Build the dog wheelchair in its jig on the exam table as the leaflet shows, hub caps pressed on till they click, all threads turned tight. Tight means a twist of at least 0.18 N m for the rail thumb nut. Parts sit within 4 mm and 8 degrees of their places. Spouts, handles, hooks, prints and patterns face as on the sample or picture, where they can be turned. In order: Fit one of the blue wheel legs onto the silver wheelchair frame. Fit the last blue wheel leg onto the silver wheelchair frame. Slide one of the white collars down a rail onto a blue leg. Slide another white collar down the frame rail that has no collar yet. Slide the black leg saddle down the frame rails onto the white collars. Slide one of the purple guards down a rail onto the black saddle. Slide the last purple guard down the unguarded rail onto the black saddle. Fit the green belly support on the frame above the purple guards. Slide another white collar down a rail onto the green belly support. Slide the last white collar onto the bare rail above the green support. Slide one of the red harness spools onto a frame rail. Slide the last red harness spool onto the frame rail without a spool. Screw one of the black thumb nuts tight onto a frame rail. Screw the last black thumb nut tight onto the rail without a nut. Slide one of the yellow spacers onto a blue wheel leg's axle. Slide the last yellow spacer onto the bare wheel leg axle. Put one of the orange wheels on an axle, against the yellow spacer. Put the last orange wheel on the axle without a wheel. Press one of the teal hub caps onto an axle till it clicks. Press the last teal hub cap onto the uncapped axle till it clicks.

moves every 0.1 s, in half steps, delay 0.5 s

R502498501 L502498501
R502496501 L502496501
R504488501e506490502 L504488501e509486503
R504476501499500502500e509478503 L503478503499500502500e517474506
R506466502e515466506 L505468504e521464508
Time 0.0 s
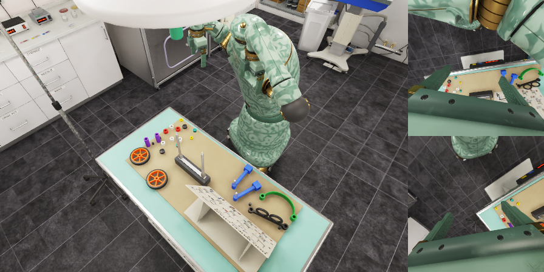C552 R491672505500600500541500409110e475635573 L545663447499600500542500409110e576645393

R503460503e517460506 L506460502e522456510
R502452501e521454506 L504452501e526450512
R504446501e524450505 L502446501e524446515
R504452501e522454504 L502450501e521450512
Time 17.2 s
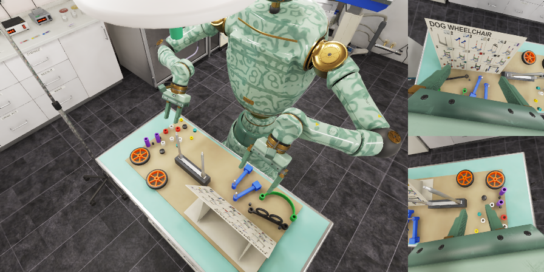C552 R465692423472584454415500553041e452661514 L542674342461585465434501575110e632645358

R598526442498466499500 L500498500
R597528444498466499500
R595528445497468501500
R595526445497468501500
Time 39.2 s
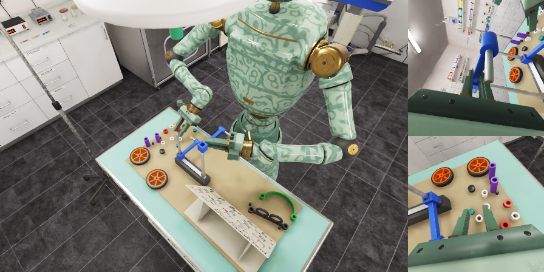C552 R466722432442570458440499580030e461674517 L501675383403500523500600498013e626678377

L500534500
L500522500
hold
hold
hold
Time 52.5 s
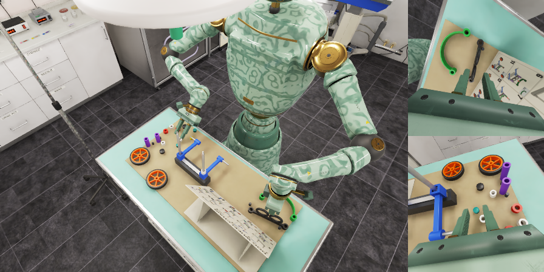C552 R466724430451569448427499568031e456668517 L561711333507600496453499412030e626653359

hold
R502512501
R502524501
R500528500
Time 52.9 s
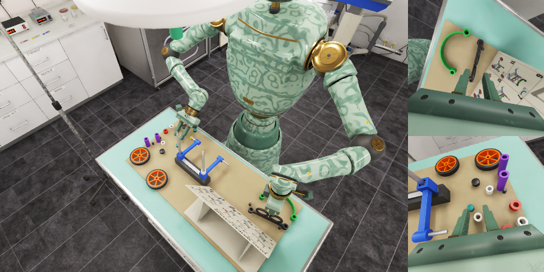C552 R466730431451570448427499568031e457668518 L561711333507600496453499412030e626653359

R500524500
R500518500
R502508501
hold
hold
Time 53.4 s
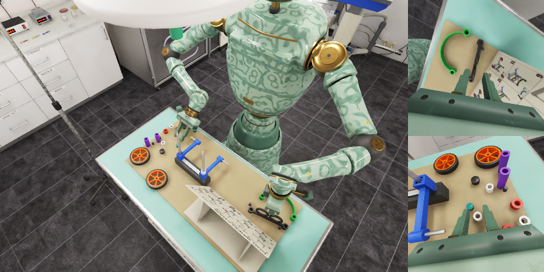C552 R466732431451570448427499568031e458669518 L561711333507600496453499412030e626653359

R500500500500500500469
hold
hold
hold
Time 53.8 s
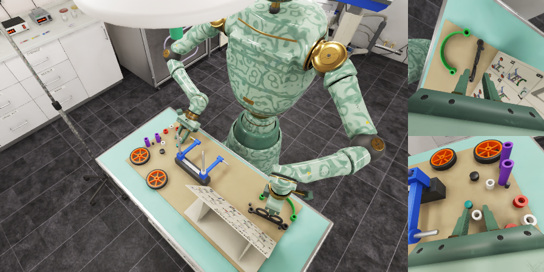C552 R466736431451570448427499568031e459671517 L561711333507600496453499412030e626653359

hold
hold
R500474500
R501448496
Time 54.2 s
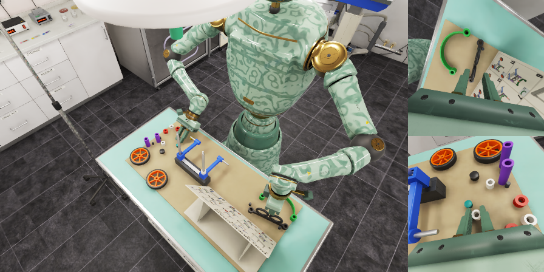C552 R466736431451570448427499568018e459671517 L561711333507600496453499412030e626653359

R506430485e486480491
R510422472e487484476
R513412458
R514408450
R515406448
R514406450
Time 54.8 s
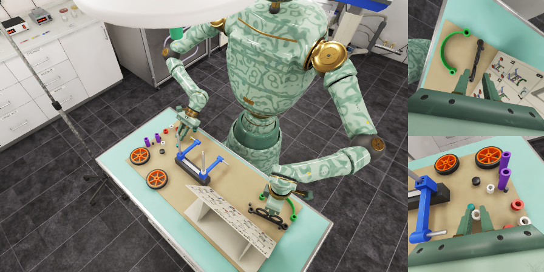C552 R466729430451570448427499568018e457669518 L561711333507600496453499412030e626653359

R517404453
R519404456497500501500
R517404455
R513408454
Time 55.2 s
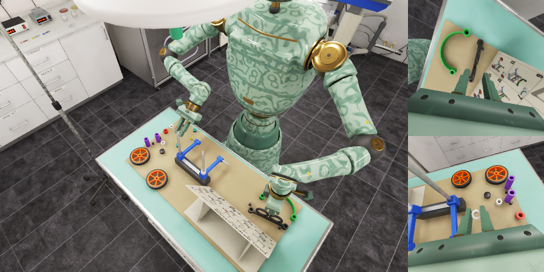C552 R469711421451570448427499568018e455667511 L561711333507600496453499412030e626653359

R502426454
R491444454499500502500
R486470463
R486494474497500501500
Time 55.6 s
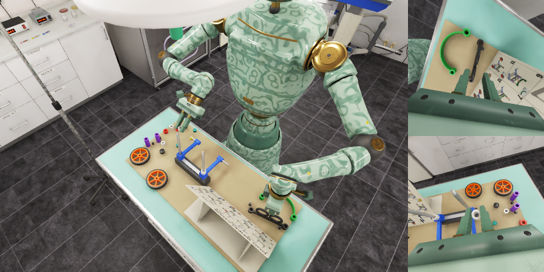C552 R472690411451569447427499568018e455665498 L561711333507600496453499412030e626653359

R492506486
hold
R502502501
hold
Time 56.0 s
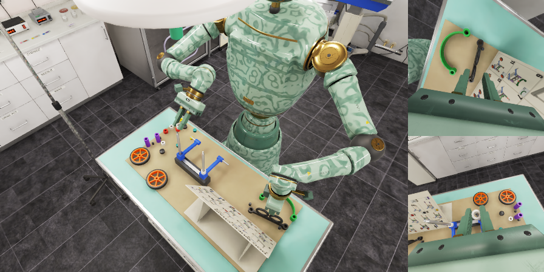C552 R472676401450569448427498568018e456659485 L561711333507600496453499412030e626653359

hold
hold
R499518502
R499536502
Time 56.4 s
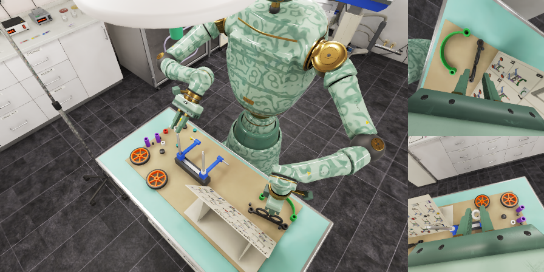C552 R470677398450568447427499568018e456659483 L561711333507600496453499412030e626653359

R499546502
R500550500
R500564500
R500576500
R498588499
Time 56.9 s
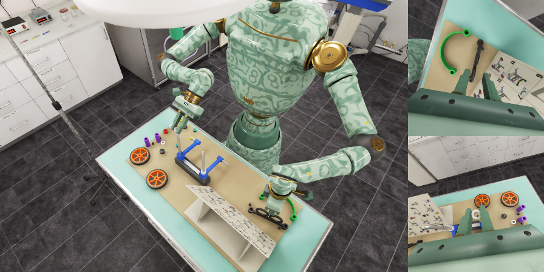C552 R470680398450568447427499568018e457659484 L561711333507600496453499412030e626653359

R498592499
R500580500
R502566501500500500500
R500550500e506508500
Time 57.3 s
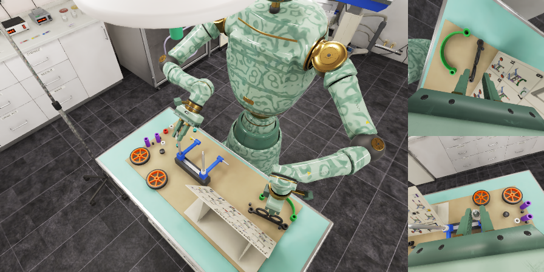C552 R470692398450568447427499568018e458663487 L561711333507600496453499412030e626653359

R499536502e503504499
R500518500
hold
hold
